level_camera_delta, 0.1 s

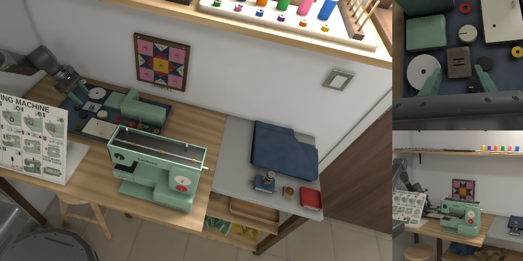R -428 824 832, 54 84 -9, -25 6 -97, 60. Base. Camera 892, 9 77 63, 99 -12 0

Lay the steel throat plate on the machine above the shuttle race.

R500511500500499501500 B500500500
